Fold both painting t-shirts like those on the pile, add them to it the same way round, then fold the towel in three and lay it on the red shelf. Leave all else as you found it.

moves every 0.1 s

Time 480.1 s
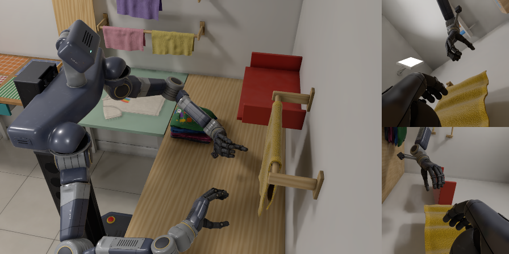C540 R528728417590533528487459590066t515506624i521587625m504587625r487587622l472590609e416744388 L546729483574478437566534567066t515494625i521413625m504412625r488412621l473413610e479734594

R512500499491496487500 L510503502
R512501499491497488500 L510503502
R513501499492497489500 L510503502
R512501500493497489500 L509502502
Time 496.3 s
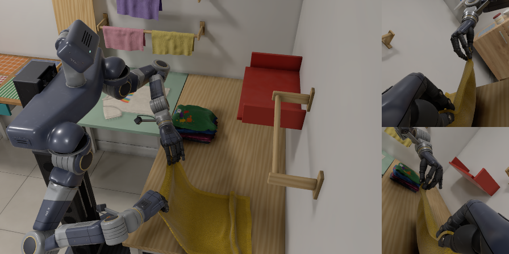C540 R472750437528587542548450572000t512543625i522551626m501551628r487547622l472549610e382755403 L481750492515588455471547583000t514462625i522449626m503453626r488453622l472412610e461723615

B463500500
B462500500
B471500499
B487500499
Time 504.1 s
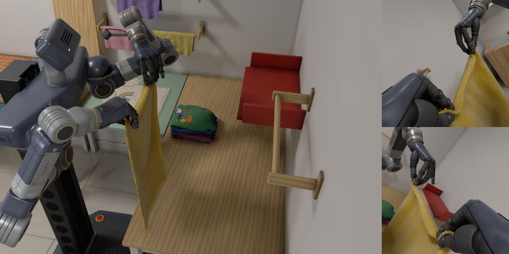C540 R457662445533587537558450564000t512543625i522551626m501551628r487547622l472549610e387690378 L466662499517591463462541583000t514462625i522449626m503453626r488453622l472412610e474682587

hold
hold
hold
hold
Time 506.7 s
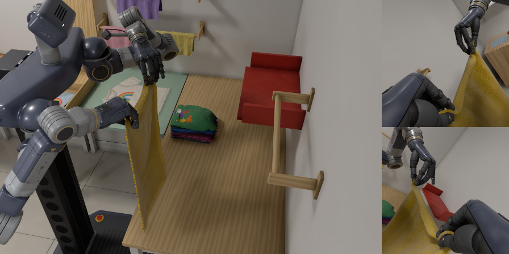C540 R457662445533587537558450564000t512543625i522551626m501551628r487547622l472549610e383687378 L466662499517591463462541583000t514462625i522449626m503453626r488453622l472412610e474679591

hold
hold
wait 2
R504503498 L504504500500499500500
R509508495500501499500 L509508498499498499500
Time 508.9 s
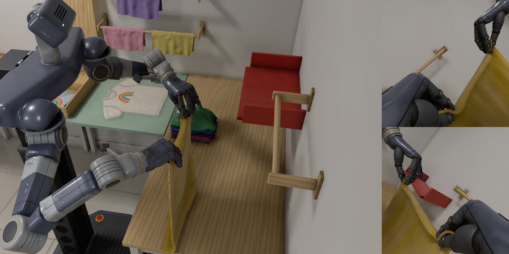C540 R489693436544582537562443553000t512543625i522551626m501551628r487547622l472549610e391708382 L498693491533584458449554567000t514462625i522449626m503452626r488453622l472412610e467711592

R522524496501504498500 L523525499498492498500
R523525496500504498500e506512505 L523526499498492498500
R523525495500504498500 L523526498497493497500
R523525495501504498500 L523526498497493497500
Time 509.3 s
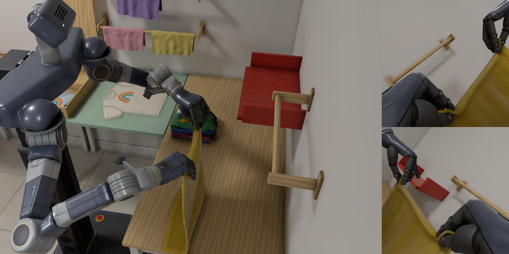C540 R500704434548580536563440549000t512543625i522551626m501551628r487547622l472549610e394715385 L509704489540581458444558559000t514462625i522449626m503452626r488453622l472412610e462722589

R523525495501505498500 L523526498498492497500e488520492
R523525495501505499500 L524526498498492498500
R523524495501504499500 L524525499498494498500
R524524495500504498500 L524525499499496498500
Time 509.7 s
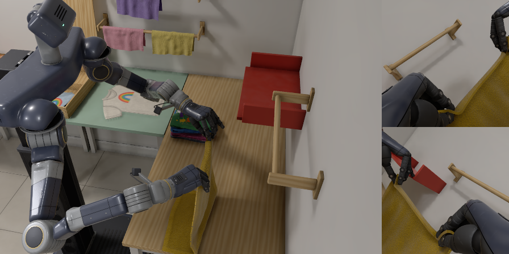C540 R511715432551579535565438544000t512543625i522551626m501551628r487547622l472549610e399721389 L520715487546579459440562551000t514461625i522449626m503452626r488453622l472412610e456730586

R523524495500503498500e512510508 L524525498499497498500
R522523495500503498500e512508508 L523524499
R522522495500504499500e513508509 L523523499499498499500
R521521496500503499500e513508509 L522522499499497499500
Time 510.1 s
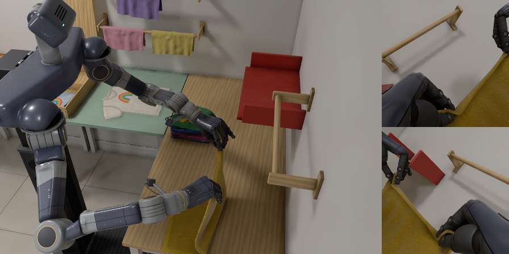C540 R521726431553578534566437542000t512543625i522551626m501551628r487547622l472549610e404726393 L530726486549578460440563549000t514461625i522449626m503452626r488453622l472412610e454734583

R520520495500503498500e513508509 L521521499
R520519495501503498500e513507509 L520520500500498498500
R519518496501503499500 L520519500500498498500
R517518496500503499500 L519518500499498499500
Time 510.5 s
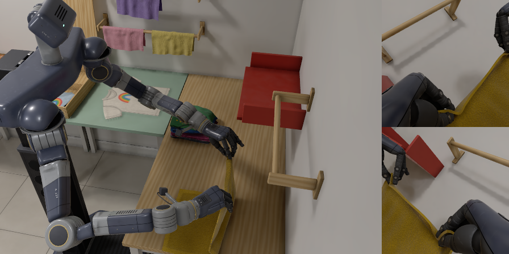C540 R530735429555576533566436539000t512543625i522551626m501551628r487547622l472549610e410729397 L539735484551577460440564547000t514461625i522449626m503452626r488453622l472412610e454736579

R516516495500503499500 L518517500499498499500
R516515496500503499500 L516517500499498499500
R515514496500503499500 L515516500500498499500
R514514496 L515514500500498499500
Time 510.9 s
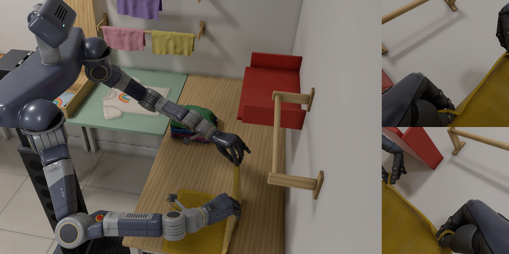C540 R537743428557576532566435537000t512543625i522551626m501552628r487547622l472549610e415731401 L546743483552576461439565546000t514461625i522449626m503452626r488453622l472412610e455737576

R514513496500502498500 L515513500
R513512496500503498500 L514513501499498499500
R512511496 L513512501
R511510496500502499500 L512512501500498499500
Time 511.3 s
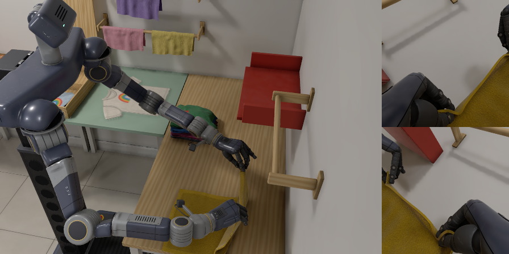C540 R543749427558575531566434535000t512543625i522551626m501552628r487547622l472549610e420733405 L552749482553575461439566544000t514461625i522449626m503452626r488453622l472412610e456737572

R511510496500502499500 L513511501
R510509496500502499500 L511511501
R506504497 L507506502
R502500498
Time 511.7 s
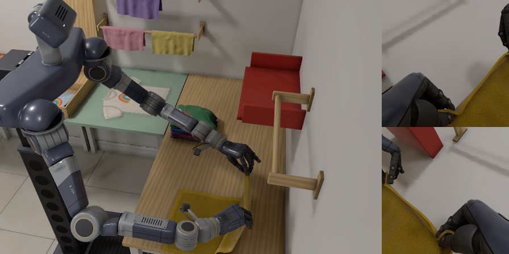C540 R547753427559575530566433534000t512543625i522551626m501552628r487547622l472549610e424733409 L556753481554575461439566544000t514461625i522449626m503452626r488453622l472412610e458737569

hold
hold
hold
hold
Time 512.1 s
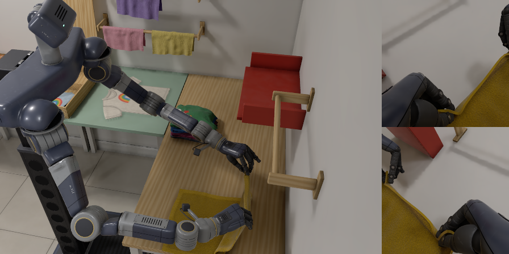C540 R547753427559575530566433534000t512543625i522551626m501552628r487547622l472549610e424733409 L556753481554575461439567543000t514461625i522449626m503452626r488453622l472412610e458737568

hold
hold
hold
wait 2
R503498494501502499500 L505499500
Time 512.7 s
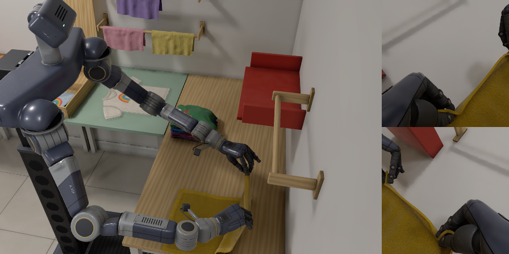C540 R547753427559575530566433534000t512543625i522551626m501552628r487547622l472549610e424733409 L556753481554575461439567543000t514461625i522449626m503452626r488453622l472412610e458737568

R508498491 L510500497499500499500
R512499490 L513501494499501499500
R515499489500502499500 L515501493499501499500
R516500487 L517501491499502499500
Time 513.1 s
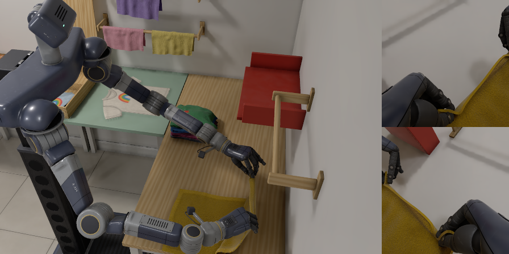C540 R552754423561574530566432533000t512543625i522551626m501552628r487547622l472549610e430731410 L561754478554574460441568544000t514461625i522449626m503452626r488453622l472412610e462733565

R517500486501503498500 L518502491499502499500
R516499487 L518501492499501499500
R515499488500502499500 L516501492499501499500
R513498490500502499500 L513500494500501499500
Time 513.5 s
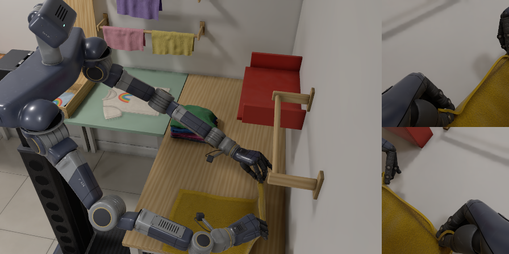C540 R560755418562573529566431531000t512543625i522551626m501552628r487547622l472549610e439725414 L569755473554572457443569545000t514461625i522449626m503452626r488453622l472412610e469725559

R509498492501502499500 L510499496500501499500
R504498495 L506498499
hold
hold
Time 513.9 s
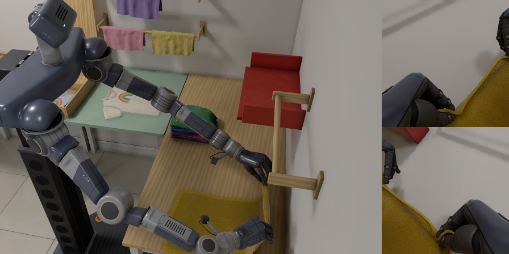C540 R563756416563572529566431529000t512543625i522551626m501552628r487547622l472549610e444720416 L572755471554572456444569545000t514461625i522449626m503452626r488453622l472412610e472721555

hold
hold
hold
hold
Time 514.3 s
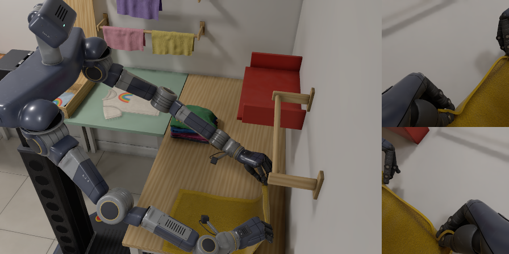C540 R563755416563572529566431529000t512543625i522551626m501552628r487547622l472549610e444720416 L572755471554572456444569545000t514461625i522449626m503452626r488453622l472412610e472721555

hold
R498496499
hold
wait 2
R494500498499501500500 L496502502500500500500
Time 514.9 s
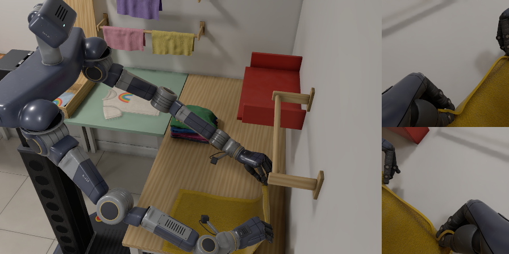C540 R563755416563572529566431529000t512543625i522551626m501552628r487547622l472549610e444720416 L572755471554572456444569545000t514461625i522449626m503452626r488453622l472412610e472721555

R490504499499502501500 L492506502501501501500
R487505499499502502500e486509492 L490508502502502502500
R486505499498501502500 L489507502502503502500
R485505500498500502500 L488507503502503502500
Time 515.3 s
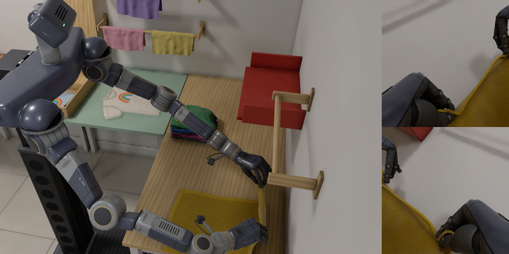C540 R558759416561574527568433530000t512543625i522551626m501552628r487547622l472549610e438725413 L568759470551574456444567549000t514461625i522449626m503452626r488453622l472412610e472721557

R484506501498500503500 L486508504502503503500
R483506501498499504500 L484508505503503504500
R480506502498497504500 L482507506504503504500
R478506502498496504500 L480507505504504504500
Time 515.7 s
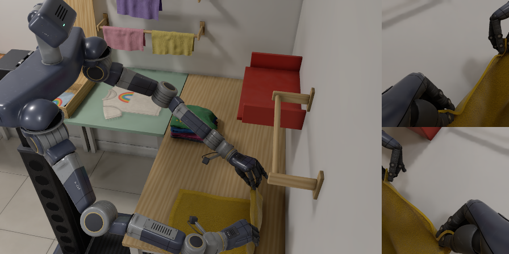C540 R551763417556578526571438534000t512543625i522551626m501551628r487547622l472549610e431729410 L561763471545578457444562555000t514461625i522449626m503452626r488453622l472412610e472719563

R477506502498496505500 L478508505504504504500
R477508502497496505500 L478509506504504504500
R477509503497496505500 L479511506504504504500
R479511503497497505500e488501492 L480513506504504504500
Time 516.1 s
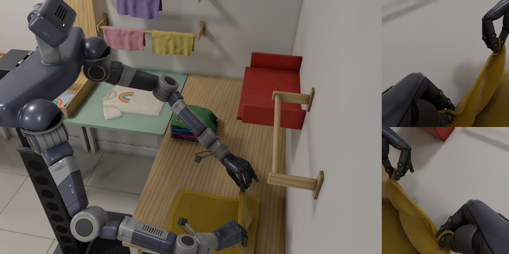C540 R541767419549583526572445541000t512543625i522551626m501551628r487547622l472549610e424732407 L552767473538583459445556562000t514461625i522449626m503452626r488453622l472412610e473716570

R480514502497497505500 L481515505504503504500
R481515501498497505500 L483516505505503504500
R482515501498497504500 L484517505505503504500
R484515501497497504500 L486516505504503503500
